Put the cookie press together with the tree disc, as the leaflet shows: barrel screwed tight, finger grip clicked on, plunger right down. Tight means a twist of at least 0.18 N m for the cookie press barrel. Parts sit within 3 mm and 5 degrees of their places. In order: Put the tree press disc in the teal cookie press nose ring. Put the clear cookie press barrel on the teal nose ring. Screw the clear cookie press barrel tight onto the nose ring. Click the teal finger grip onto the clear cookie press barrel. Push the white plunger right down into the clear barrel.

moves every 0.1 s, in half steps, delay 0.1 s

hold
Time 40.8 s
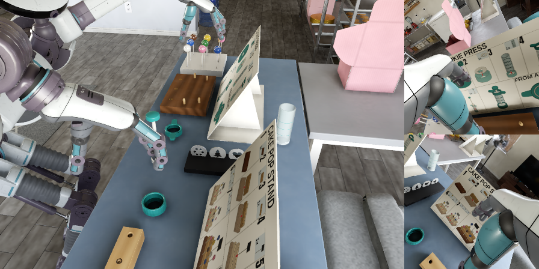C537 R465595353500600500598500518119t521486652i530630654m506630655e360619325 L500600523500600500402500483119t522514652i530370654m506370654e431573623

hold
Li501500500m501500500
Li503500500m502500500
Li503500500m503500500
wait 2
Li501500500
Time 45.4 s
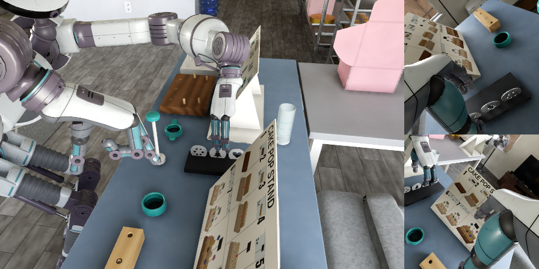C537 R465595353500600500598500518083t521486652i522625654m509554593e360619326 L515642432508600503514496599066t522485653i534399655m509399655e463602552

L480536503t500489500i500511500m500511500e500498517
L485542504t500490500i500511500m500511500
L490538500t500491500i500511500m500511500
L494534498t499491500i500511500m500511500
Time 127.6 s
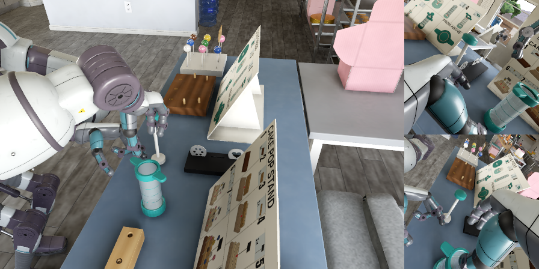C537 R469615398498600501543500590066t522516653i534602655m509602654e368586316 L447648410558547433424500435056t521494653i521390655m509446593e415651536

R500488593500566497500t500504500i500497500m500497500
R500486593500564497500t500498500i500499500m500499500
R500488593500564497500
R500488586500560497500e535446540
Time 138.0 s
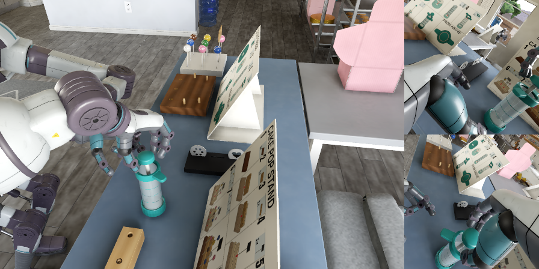C537 R469623387500600504563497577049t522524653i534593655m509592654e357591310 L447648411558547433424500434056t521494653i521390655m509446593e415651536

R501466498t500494500i500506499m500507500
R503446495t500494500i500506500m500506500e508488506
R506434487t500499500i500501500m500501500e511484508
R517426473t500498500i500501500m500501500e516478512
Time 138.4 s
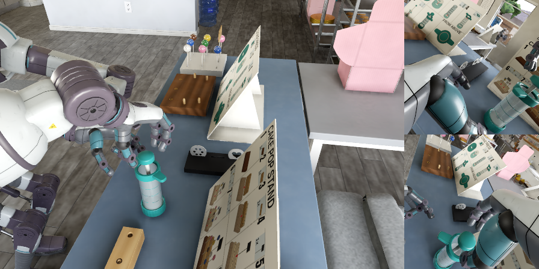C537 R470616386500600504563497577059t521519653i534598654m509598654e358589310 L447648411558547433424500434056t521494653i521390655m509446593e415651536

R528424461t500495500i500504500m500504500e521474515
R531434456t500494500i500506500m500506500
R528448461
R517470476
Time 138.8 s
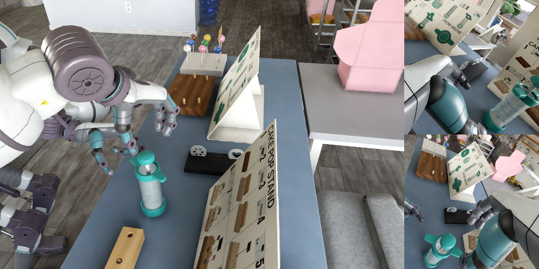C537 R475601379500600504563497577066t521515653i534601654m509601654e362584313 L447648411558547433424500434056t521494653i521390655m509446593e415651536

hold
hold
hold
R500500500
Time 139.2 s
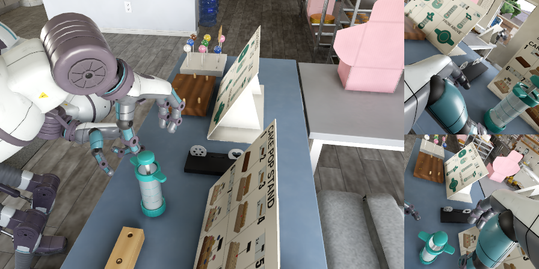C537 R477597376500600504563497577070t521513653i534603654m509603654e364582314 L447648411558547433424500434056t521494653i521390655m509446593e415651536

hold
hold
hold
hold
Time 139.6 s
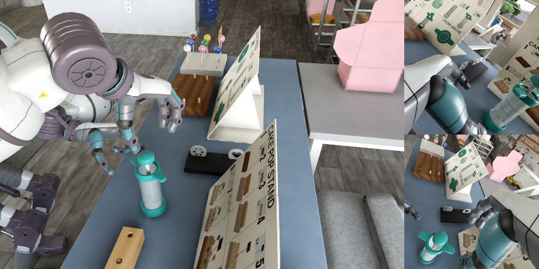C537 R477597376500600504564497577070t521513653i534603654m509603654e364582314 L447648411558547433424500434056t521494653i521390655m509446593e415651536

hold
hold
hold
hold
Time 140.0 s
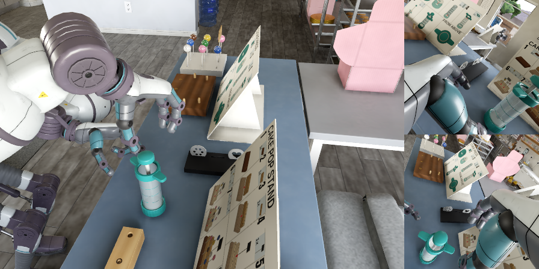C537 R477597376500600504564497577070t521513653i534603654m509603654e364582314 L447648411558547433424500434056t521494653i521390655m509446593e415651536

done
